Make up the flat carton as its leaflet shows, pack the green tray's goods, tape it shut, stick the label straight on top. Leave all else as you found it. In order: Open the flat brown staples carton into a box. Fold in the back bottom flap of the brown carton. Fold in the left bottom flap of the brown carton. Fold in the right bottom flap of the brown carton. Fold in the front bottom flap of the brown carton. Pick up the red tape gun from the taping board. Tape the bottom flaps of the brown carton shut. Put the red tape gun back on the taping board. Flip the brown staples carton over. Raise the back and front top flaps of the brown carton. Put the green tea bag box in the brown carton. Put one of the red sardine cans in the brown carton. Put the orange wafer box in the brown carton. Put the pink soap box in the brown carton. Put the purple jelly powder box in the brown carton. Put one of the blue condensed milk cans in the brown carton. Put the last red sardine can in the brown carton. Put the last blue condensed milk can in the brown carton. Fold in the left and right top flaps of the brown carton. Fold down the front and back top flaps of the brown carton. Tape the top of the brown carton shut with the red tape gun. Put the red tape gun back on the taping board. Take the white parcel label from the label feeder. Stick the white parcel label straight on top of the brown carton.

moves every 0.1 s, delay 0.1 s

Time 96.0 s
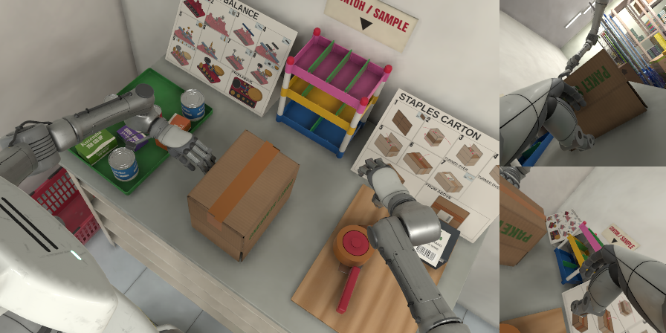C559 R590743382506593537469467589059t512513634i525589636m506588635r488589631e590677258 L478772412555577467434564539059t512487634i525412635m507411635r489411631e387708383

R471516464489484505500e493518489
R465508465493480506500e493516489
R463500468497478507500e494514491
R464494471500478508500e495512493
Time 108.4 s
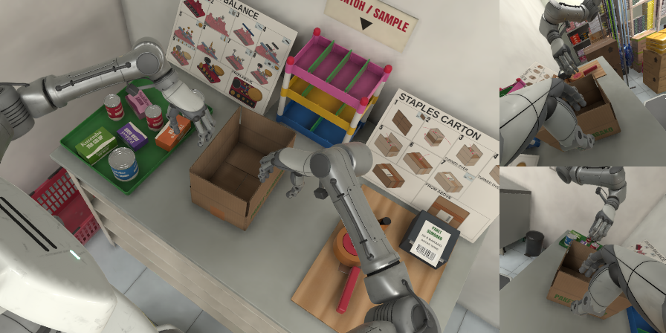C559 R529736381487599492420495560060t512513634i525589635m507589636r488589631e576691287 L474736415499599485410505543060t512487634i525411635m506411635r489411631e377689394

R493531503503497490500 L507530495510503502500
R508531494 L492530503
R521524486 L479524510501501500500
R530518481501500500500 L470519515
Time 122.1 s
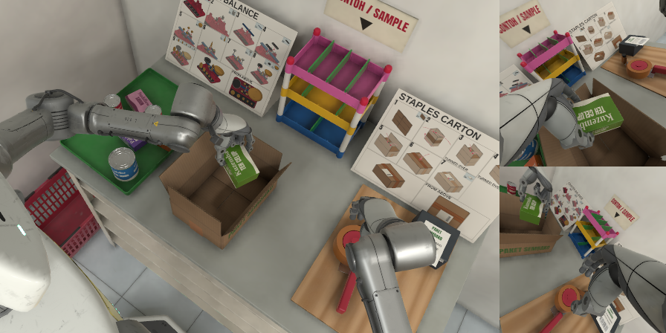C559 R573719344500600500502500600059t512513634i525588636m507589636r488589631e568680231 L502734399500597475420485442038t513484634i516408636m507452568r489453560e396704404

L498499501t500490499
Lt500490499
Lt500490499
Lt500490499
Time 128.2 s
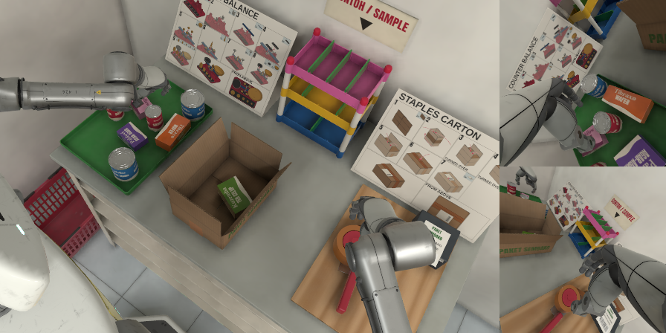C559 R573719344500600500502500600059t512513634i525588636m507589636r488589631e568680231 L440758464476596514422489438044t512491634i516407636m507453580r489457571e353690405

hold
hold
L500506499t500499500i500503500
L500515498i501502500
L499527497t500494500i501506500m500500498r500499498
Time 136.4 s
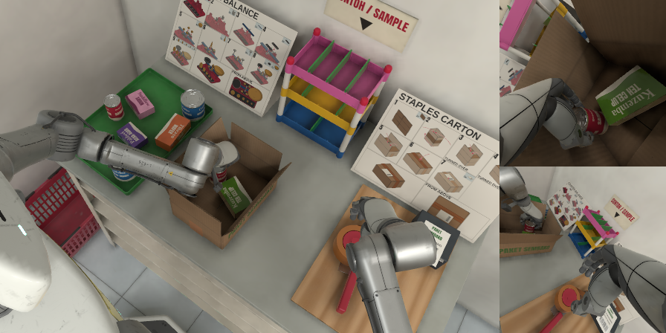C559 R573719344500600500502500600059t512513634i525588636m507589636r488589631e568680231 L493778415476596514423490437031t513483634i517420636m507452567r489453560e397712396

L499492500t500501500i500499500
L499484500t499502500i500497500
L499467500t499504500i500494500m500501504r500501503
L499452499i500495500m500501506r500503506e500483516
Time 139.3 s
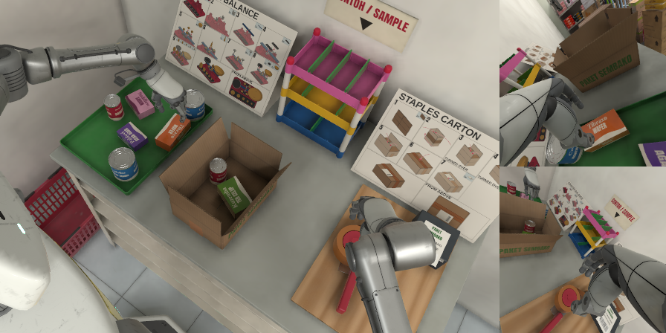C559 R573719344500600500502500600059t512513634i525588636m507589636r488589631e568680231 L455764454500600500410500544036t513485634i516413636m507453580r489457571e372683415

hold
hold
hold
L499506499t499504500i500496500
L499516499t499507500i500493500
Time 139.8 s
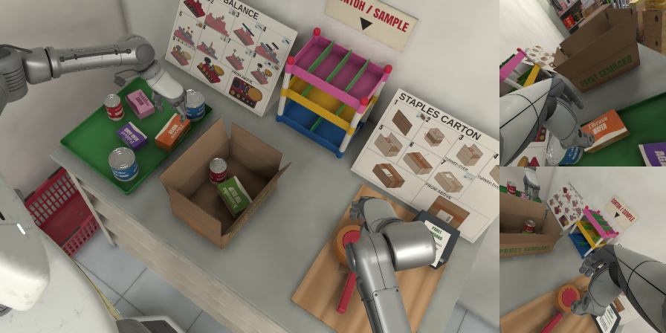C559 R573719344500600500502500600059t512513634i525588636m507589636r488589631e568680231 L455764454500600500410500544036t513485634i516413636m507453580r489457571e372683415

L499529498
L499537498
L499536498
L499530498
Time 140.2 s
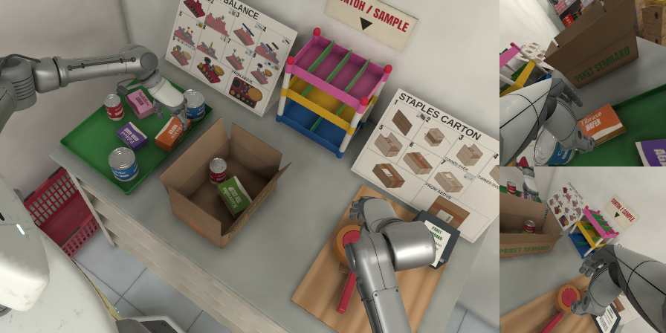C559 R573719344500600500502500600059t512513634i525588636m507589636r488589631e568680231 L455775453500600500410500544046t512492634i516406636m507453580r489457571e376689413

L499520498
L500511498501501500500
L499504499
hold
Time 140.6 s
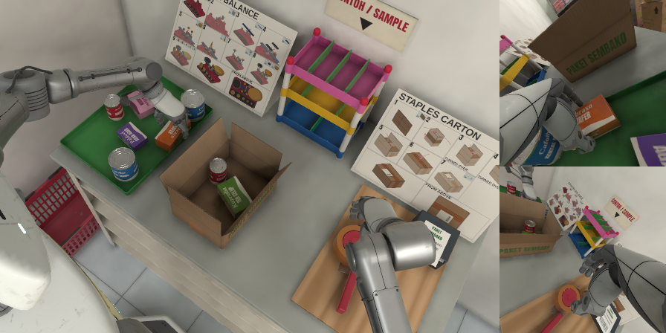C559 R573719344500600500502500600059t512513634i525588636m507589636r488589631e568680231 L455785453500600500410500544046t512492634i516406636m507453580r489457571e381694410

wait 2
Lt500498500i500502500
Lt500497500i500504500
Li500504500
Lt500497500i500504500
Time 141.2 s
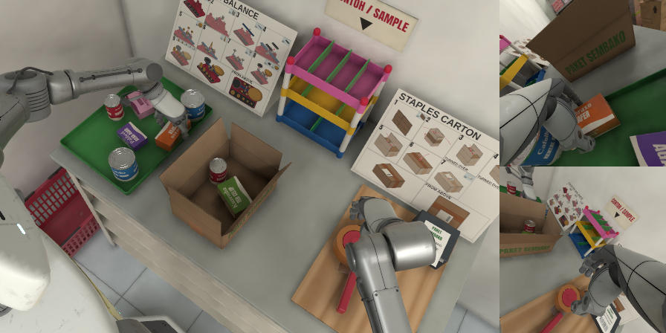C559 R573719344500600500502500600059t512513634i525588636m507589636r488589631e568680231 L455786453500600500410500544044t512491634i516408636m507453580r489457571e382695410

Li500504500
Lt500498500i500505500
Lt500498500i500505500
Li500500499
Lt500499500i501503500m500500499
Lt500497500i501505500m500500497r500500497
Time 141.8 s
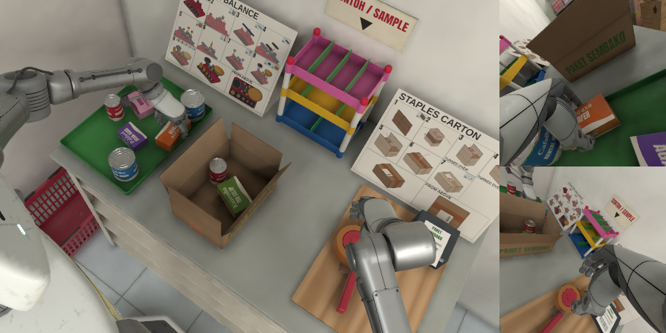C559 R573719344500600500502500600059t512513634i525588636m507589636r488589631e568680231 L455785453500600500410500544039t512488634i516413635m507453580r489457571e382694410

Lt500496500i501506500m500500496
Lt500496500i500506500r500500497
Lt500496500m500500497r500500497
Lt500496500i500506500m500500497r500500497
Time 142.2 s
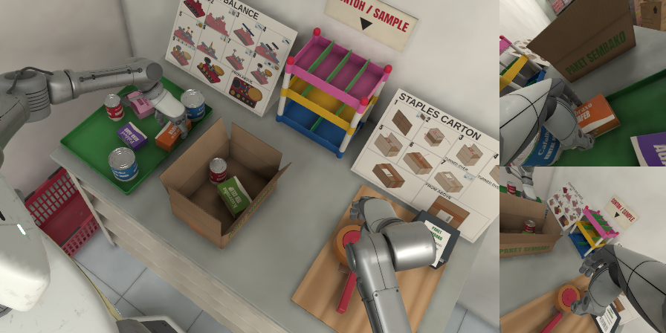C559 R573719344500600500502500600059t512513634i525588636m507589636r488589631e568680231 L455785453500600500410500544037t512487634i516415636m507453576r489457568e382694410

Lm500500497r500499497
Lt500496499m500499497
Lt500496499i501506499r500499499
Lt500495499i501507499r500499499
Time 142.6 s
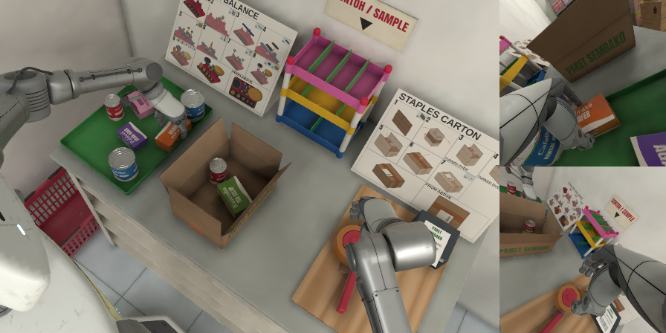C559 R573719344500600500502500600059t512513634i525588636m507589636r488589631e568680231 L455785453500600500410500544037t512487634i516415636m507452572r489456564e382694410

Lt500495500
Lt500495500
L499496499t500496500
L499491499
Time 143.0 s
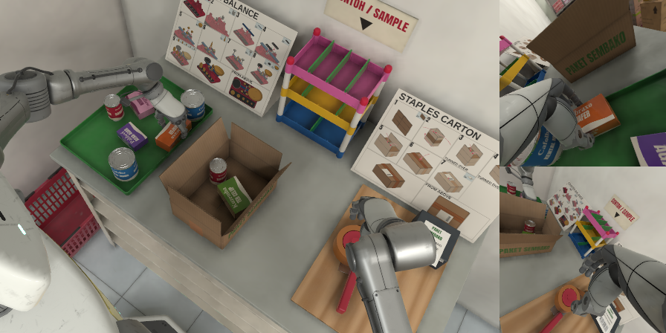C559 R573719344500600500502500600059t512513634i525588636m507589636r488589631e568680231 L455785453500600500410500544036t513486634i517415635m507452572r489455563e382695410

L500476499e491486507
L500456499
L500439499
L500432498500499500500
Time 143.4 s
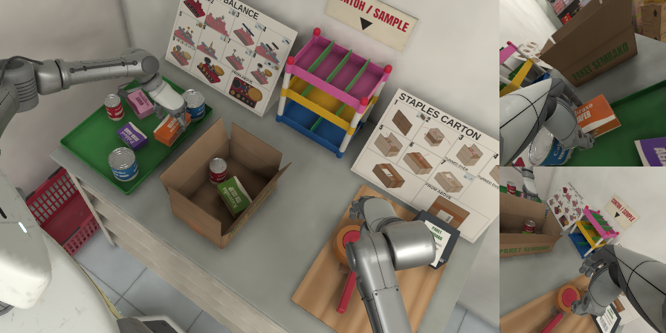C559 R573719344500600500502500600059t512513634i525588636m507589636r488589631e568680231 L455773453500600501410499544036t513486634i517416635m507452572r489455563e376689413

L503432495499496500500e480466509
L509436489499492499500e481467507
L517443481500486500500
L526450471500480500500
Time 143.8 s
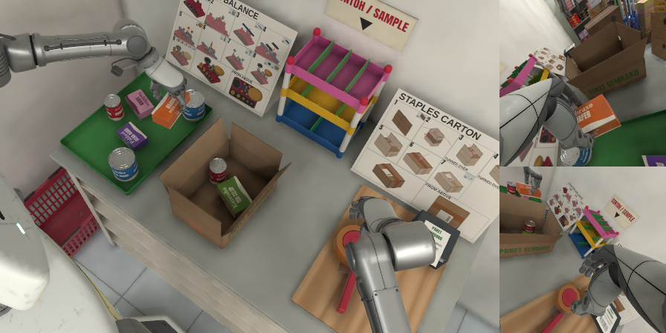C559 R573719344500600500502500600059t512513634i525588636m507589636r488589631e568680231 L457746450500600501407499536036t512487634i517417635m507452572r489455563e365674416

L533459463500475499500t501494500
L537471457499473499500
L541481453499473499500
L543491451499473499500
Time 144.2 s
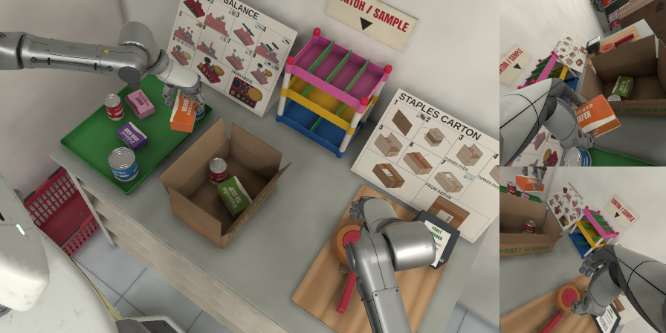C559 R573719344500600500502500600059t512513634i525588636m507589636r488589631e568680231 L471731434499600501400499501036t513486634i517416635m507452572r489455563e361668417

L545498450500474499500
L546502450500474499500
L545505451500475499500
L543506452501477499500
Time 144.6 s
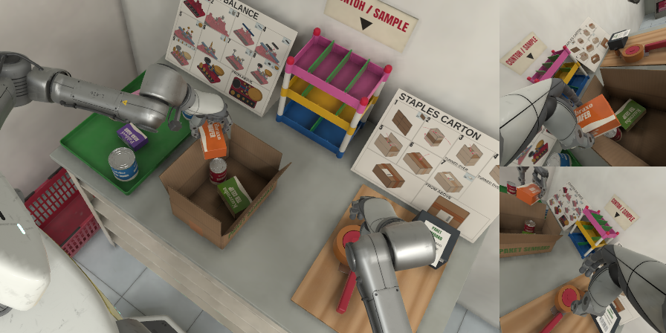C559 R573719344500600500502500600059t512513634i525588636m507589636r488589631e568680231 L490731413500600500407499463036t513486634i517416635m507452572r489455563e375685414

L535505459501481500500
L524503471500486500500
L512501484500492500500
L503500494
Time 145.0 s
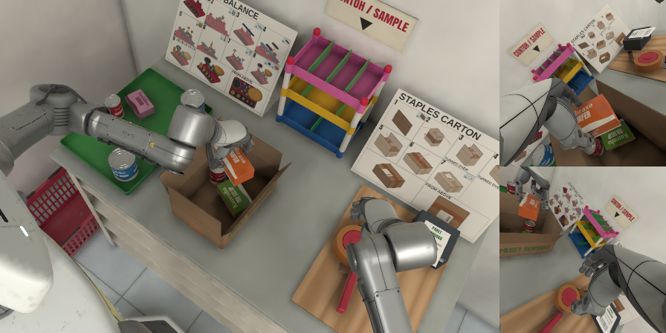C559 R573719344500600500502500600059t512513634i525588636m507589636r488589631e568680231 L503733397500600500419500441035t513486634i517416635m507452572r489455563e397701407

hold
L498499500
hold
hold
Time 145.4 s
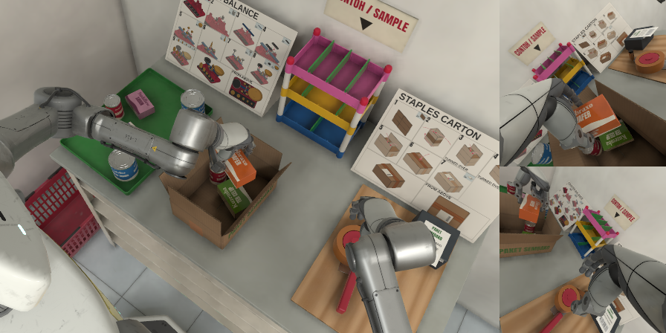C559 R573719344500600500502500600059t512513634i525588636m507589636r488589631e568680231 L503733396500600500420500440036t513486634i517416635m507452572r489455563e399702405

L499509500
L500523500
L500542500
L500555500
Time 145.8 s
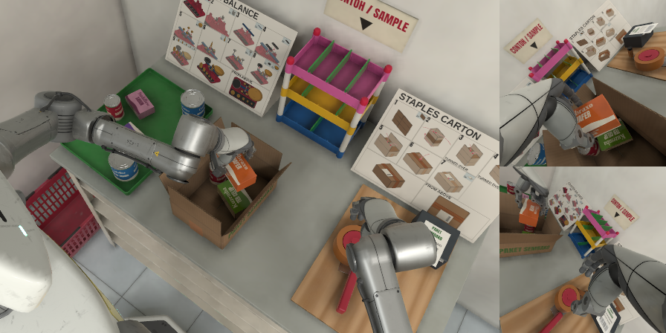C559 R573719344500600500502500600059t512513634i525588636m507589636r488589631e568680231 L504743396500600500420500440036t513486634i517416635m507452572r489455563e398706402

L500560499e496522481
L500557499e498519482
L499547499e499515484
L498536499e500512488
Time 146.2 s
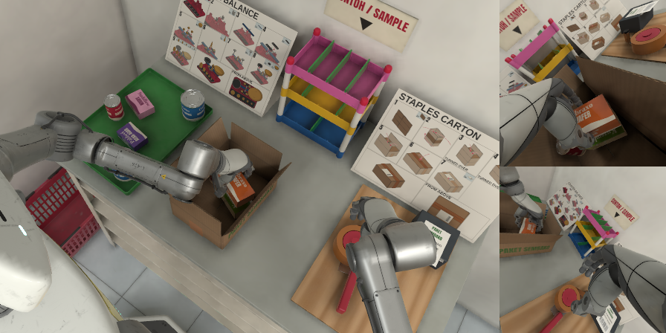C559 R573719344500600500502500600059t512513634i525588636m507589636r488589631e568680231 L505767396499600500420499441035t513486634i517416635m507452572r489455563e396714395

L498522500e501507493
L498510500
L498502500
hold
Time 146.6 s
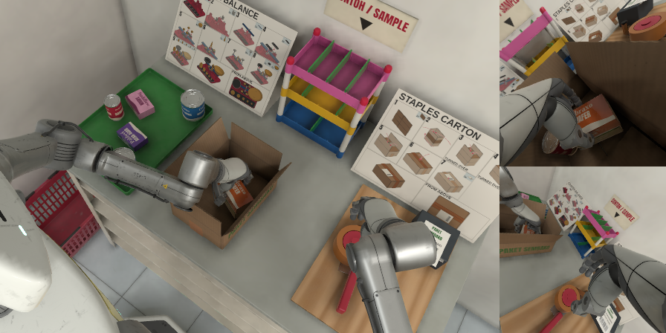C559 R573719344500600500502500600059t512513634i525588636m507589636r488589631e568680231 L504774396500600500420500440036t513486634i517417635m507452572r489455563e396716392

hold
hold
L499501500t501497500i500502500
Lt500499500i500499500
Lt500501500
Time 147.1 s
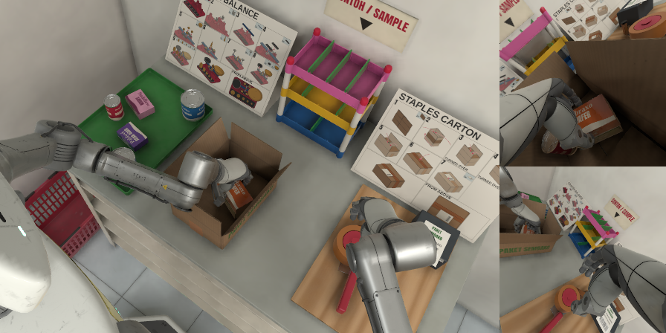C559 R573719344500600500502500600059t512513634i525588636m507589636r488589631e568680231 L504774396500600500420500440036t512487634i517417635m507452572r489455563e396717392

L499498500i500499500
L499493500t500501500i500499500
L499485500t500501500i500499500
L499468500t499503500i500497500
L499452499
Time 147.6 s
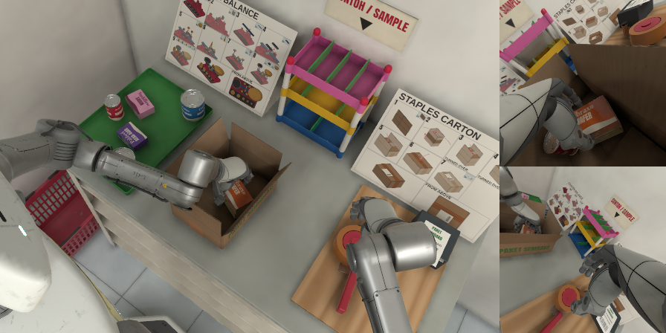C559 R573719344500600500502500600059t512513634i525588636m507589636r488589631e568680231 L504772396500600500420500440039t512489634i517415635m507452572r489455563e396716393

L498441500t500501500i500496500m500501503r500501503e506479520
L497437501t500499500i500497500m500501505r500501505e506475523
L491442508m500500506r500501505e500474522
L483454516498500500500m500500505r500501504e489476520
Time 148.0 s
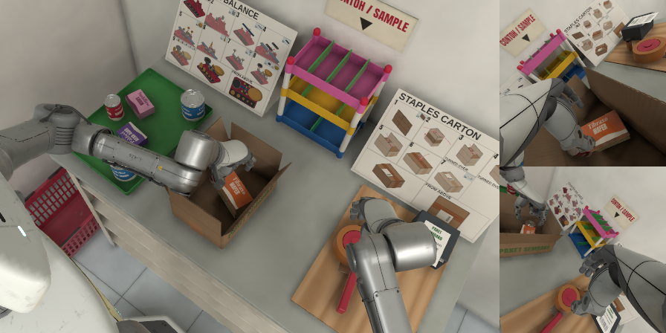C559 R573719344500600500502500600059t512513634i525588636m507589636r488589631e568680231 L504749396501600500420501440042t512491634i517411635m507453574r489456566e397708400

L471470528497499499500r500501503e472478517
L460484539497499499500m500500502e457479513
L454493545496499499500e449477509
L452497547496500498500
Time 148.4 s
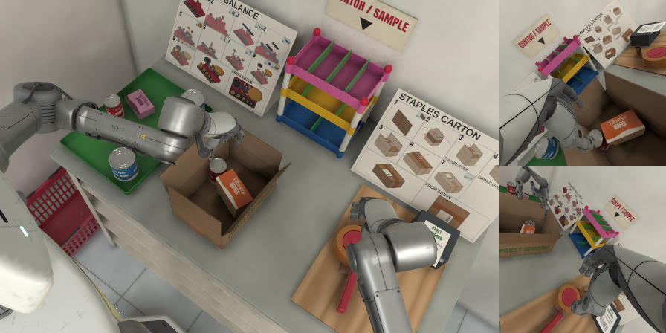C559 R573719344500600500502500600059t512513634i525588636m507589636r488589631e568680231 L494735408502600497420500440042t512490634i517410635m507453579r489457571e385699408

L451500548496500498500i499499500
L452501548497499498500
L453505547497499498500
L454510546497499498500
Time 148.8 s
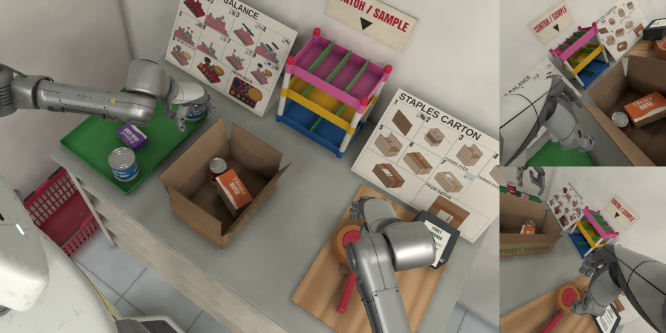C559 R573719344500600500502500600059t512513634i525588636m507589636r488589631e568680231 L475735429504600491420498439042t512490634i516409635m507453580r489457571e363688410

L455515546497499498500
L456520544497499499500
L456524543497499499500
L457528542497499498500
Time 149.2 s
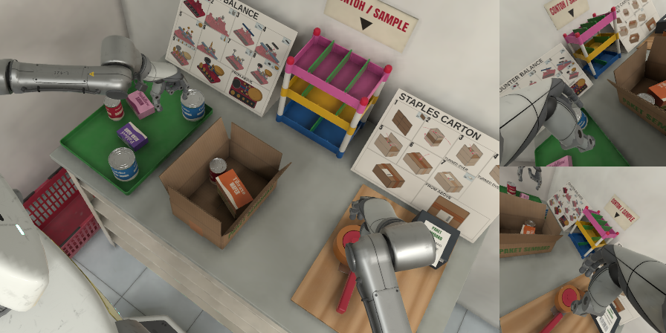C559 R573719344500600500502500600059t512513634i525588636m507589636r488589631e568680231 L456741449507599486421497439042t512490634i516409635m507453580r489457571e351680408

L457529542497499498500
L457529542497499499500
L458528542497499499500
L461527539498499499500
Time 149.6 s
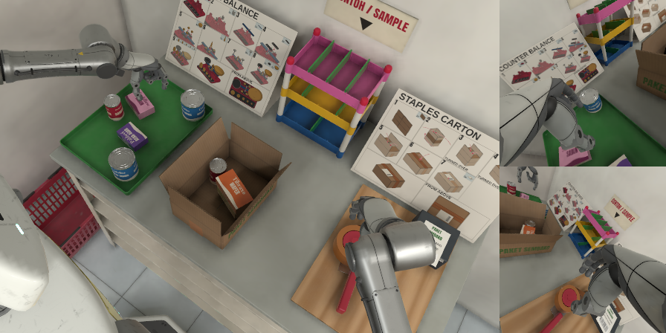C559 R573719344500600500502500600059t512513634i525588636m507589636r488589631e568680231 L436756471509597480422495438042t512490634i516409635m507453580r489457571e350678409

L470520530499500499500
L480513519499500500500
L490506508
hold
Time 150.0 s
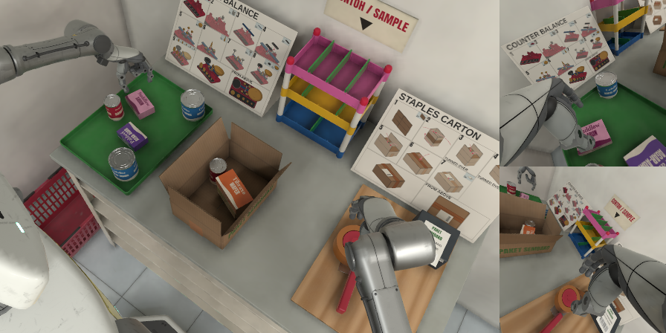C559 R572719344500600500502500600059t512513634i525588636m507589636r488589631e568680231 L426763482511597477422495438042t512490634i516409635m507453580r489457571e356682410

hold
hold
hold
hold
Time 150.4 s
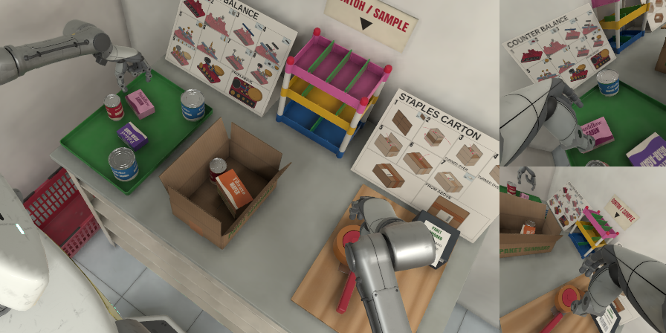C559 R572719344500600500502500600059t512513634i525588636m507589636r488589631e568680231 L425764483511597477422494438042t512490634i516409635m507453580r489457571e356682410

L500507498t499503499i500497500
L500517497
L501531497
L501540497t500501500
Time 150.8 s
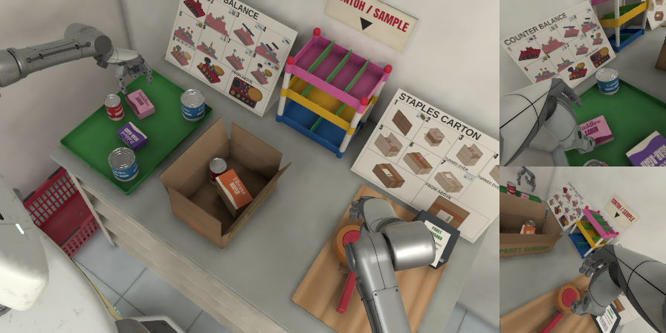C559 R573719344500600500502500600059t512513634i525588636m507589636r488589631e568680231 L425768483511597477422494438046t512492634i516407635m507453580r489457571e358684410

L501540497
L500533497
L500522498
L499512498
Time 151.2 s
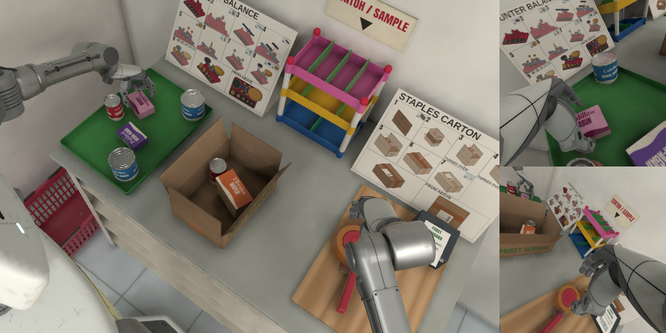C559 R573719344500600500502500600059t512513634i525588636m507589636r488589631e568680231 L426784482511597477422494438047t511493634i516406635m507453580r489457571e368694408

L499504498
hold
L500499499
hold
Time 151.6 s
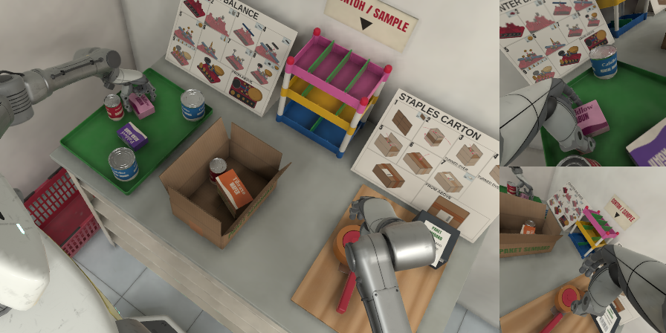C559 R573719344500600500502500600059t512513634i525588636m507589636r488589631e568680231 L426788482511597477422494438047t511493634i516406635m507453580r489457571e371696408

hold
hold
hold
L499498498
hold
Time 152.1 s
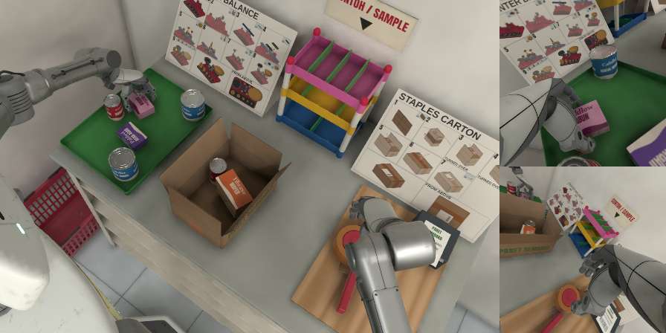C559 R573719344500600500502500600059t512513634i525588636m507589636r488589631e568680231 L426788482511597477422494438047t511493634i516406635m507453580r489457571e372696408

L500498498
L500498498
hold
hold
Lt500497500i500504500
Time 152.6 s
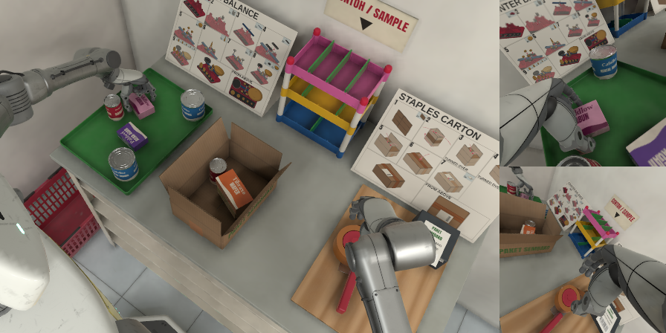C559 R573719344500600500502500600059t512513634i525588636m507589636r488589631e568680231 L426788482511597477422494438047t511493634i516406635m507453580r489457571e371696408

Lt501495500i501506500
hold
Lt501496500i500505500
Lt501496500i500505500
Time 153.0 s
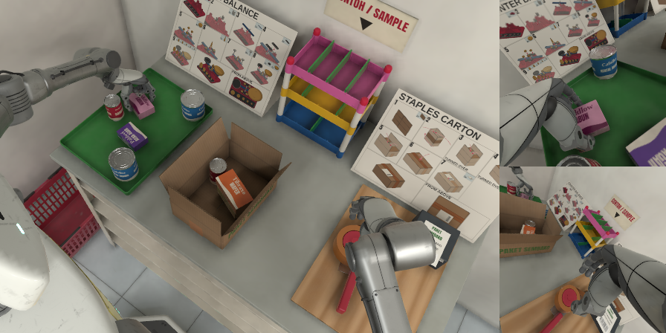C559 R573719344500600500502500600059t512513634i525588636m507589636r488589631e568680231 L426788482511597477422494438040t512489634i517412635m507453580r489457571e371696408

Lt500501500i500505500
Lt500500501i500501500
Lt500494500i500506500m500500499r500500499
Lt501487499i501510499m500500496r500500497
Lt501485498i501513498
L500495499t500486499m500500497r500500497e501496503
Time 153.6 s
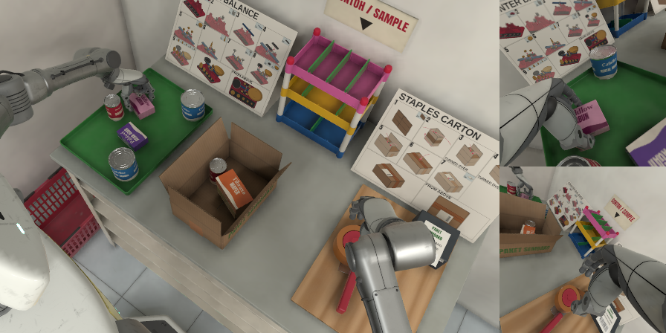C559 R573719344500600500502500600059t512513634i525588636m507589636r488589631e568680231 L426788482511597477422494438037t512487634i516416635m507453578r489457570e371696408

L500490499t501485499i501514498m500500497r500500497e496493504
L500476499t500485499m500500497r500500497e485487503
L499458498t500485498m500500497r500499497e474478504
L500444496500501499500t500485498m500500497r500499497e469470505
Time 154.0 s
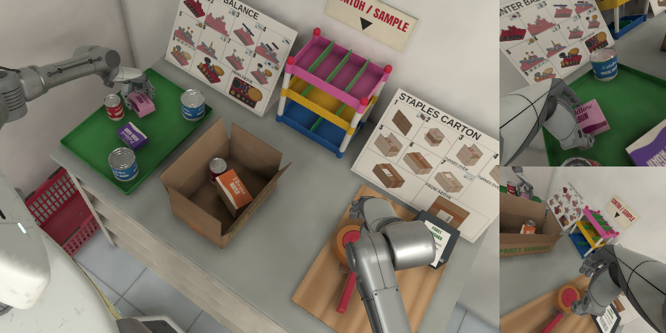C559 R573719344500600500502500600059t512513634i525588636m507589636r488589631e568680231 L426781482511597477422494438036t512486634i516416635m507453574r489457565e363690409

L503438493500503499500t500485498m500500497r500499497e472467505
L509439487500507500500t500486498m500500497e478468505
L516445478500513500500t500486498m500499497r500499498e486472506
L524452468499519499500t500486498
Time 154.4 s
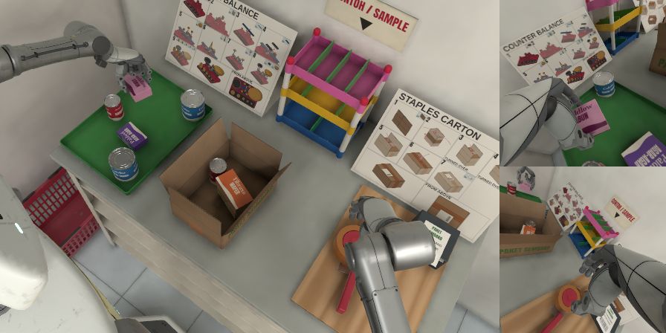C559 R572719344500600500502500600059t512513634i525588636m507589636r488589631e568680231 L427760479510597478419495442036t513486634i516416635m507453570r489456562e353679410

L530457460499524499500t500486499r500498499
L533461455499527500500t500486499
L533464453499529500500t500485499
L535467452499528500500t500485498
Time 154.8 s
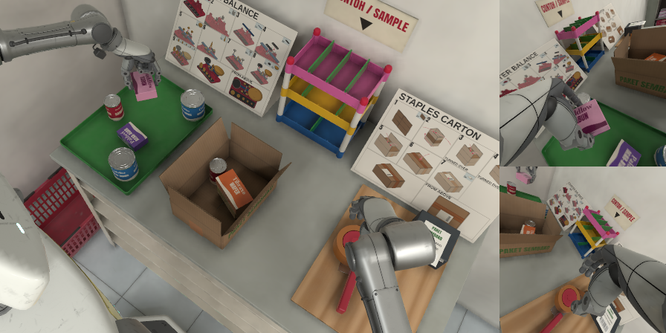C559 R573719344500600500502500600059t512513634i525588636m507589636r488589631e568680231 L439741461500597475403494475036t512487634i516416635m507452568r489454561e351669412

L536474450499527500500t500485498e519497510
L537481448499526499500t500485498e523502510
L539489447499525499500t500486498e527508509
L539495446499523500500t500486498e532512509
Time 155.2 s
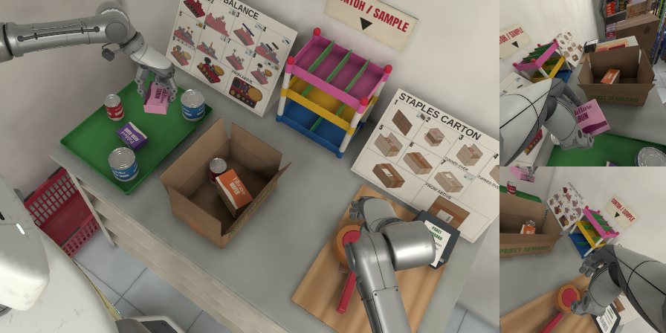C559 R573719344500600500502500600059t512513634i525588636m507589636r488589631e568680231 L451732442492597477401494509036t513486634i516416635m507452568r489453561e356668415

L539500444499522500500t500486499e534514508
L539502444500522500500t500486499
L539502444500522499500t500486499
L539502444499522499500t500485498
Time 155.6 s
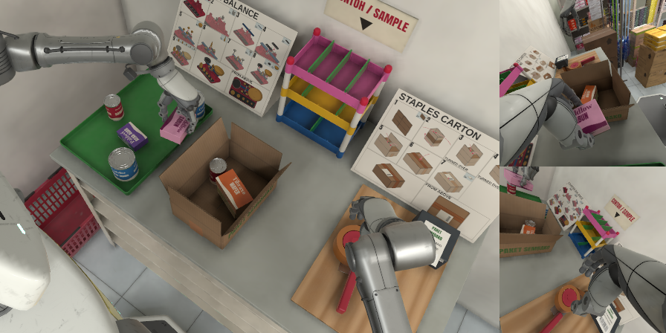C559 R573719344500600500502500600059t512513634i525588636m507589636r488589631e568680231 L469732416484597481411494545036t512487634i516416635m507452568r489453561e374676418

L538503444499522500500t500485498
L537503446500521500500t500485498
L535502448500520500500t500486498
L528501457500516499500t500486498
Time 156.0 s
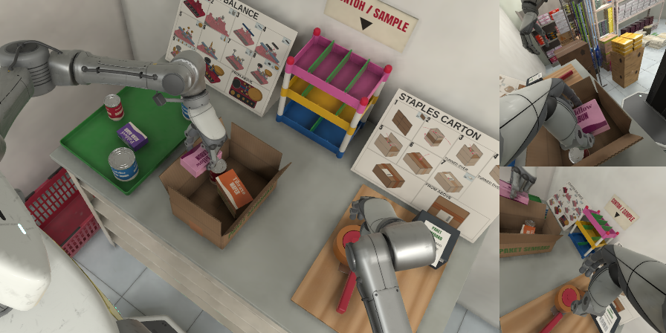C559 R573719344500600500502500600059t512513634i525588636m507589636r488589631e568680231 L482734395479597486427494568036t513486634i516416635m507452568r489453561e390681418

L519500471500511499500t500486499
L509500484500506500500t500486499
L502499494t500486499
Lt500485498
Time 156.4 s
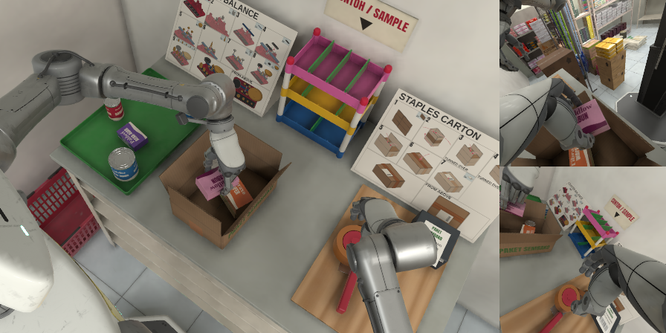C559 R573719344500600500502500600059t512513634i525588636m507589636r488589631e568680231 L492735381476597490441493581036t513486634i516416635m507452568r489453561e404684416

Lt500485498
L499498500500500499500t500485498
Lt500486498
Lt500486498i502515498
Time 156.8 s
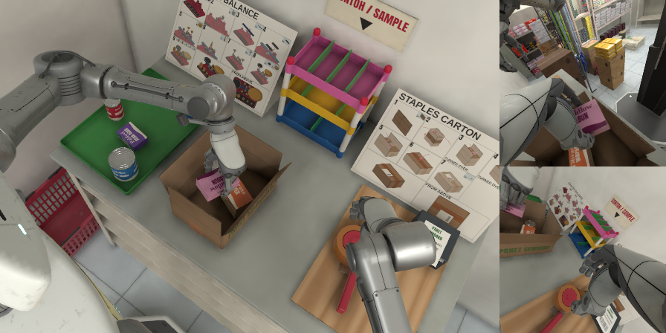C559 R573719344500600500502500600059t512513634i525588636m507589636r488589631e568680231 L492735381477597490441494581036t513486634i516416635m507452568r489453561e404684416

Lt500486498
L498499500t499486499
L497500501t500486499
Lt500486499
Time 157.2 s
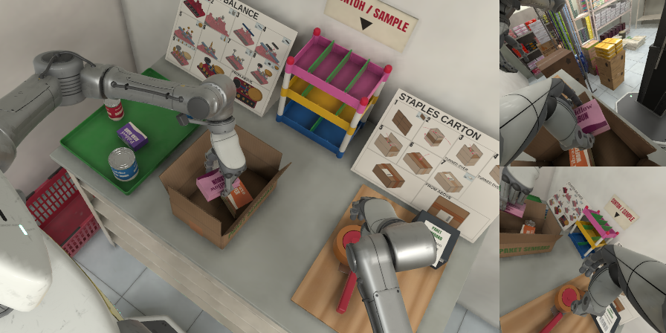C559 R573719344500600500502500600059t512513634i525588636m507589636r488589631e568680231 L492735381477597490441494581036t513486634i517416635m507452568r489453561e404684416

Lt500485498i501514498
Lt500485498
Lt500485498
L499500499t500485499
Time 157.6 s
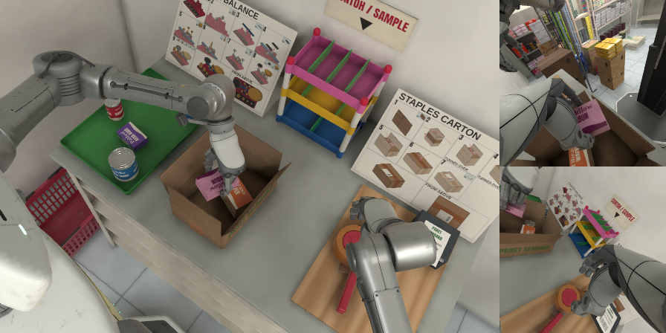C559 R573719344500600500502500600059t512513634i525588636m507589636r488589631e568680231 L491736381477597490441494581036t513487634i517416635m507452568r489453561e404684416

L498509498t500485499
L497521497t500485499e502509496
L497539495t500485498e502517491
L497554493t500485498e503525486
